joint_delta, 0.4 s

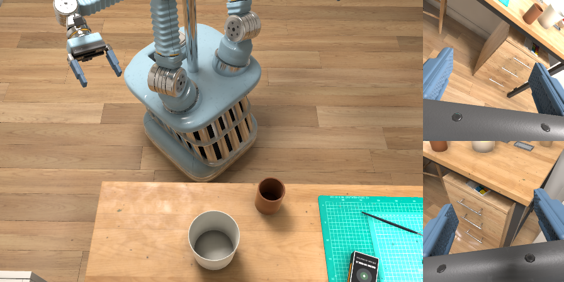R joints 67 -46 -28 109 50 83 80, 121 -467 190, 91 -22 -34, -14 -96 23, 94. L joints -1 -32 -16 108 37 68 130, 343 285 190, 66 -67 -33, -56 -74 38, 94. Torso joints 229. Camera 871 -760 1043, -38 37 -85, 70 72 0

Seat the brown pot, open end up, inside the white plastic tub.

R499499497511500495490500 L497497493512500494491500 T519
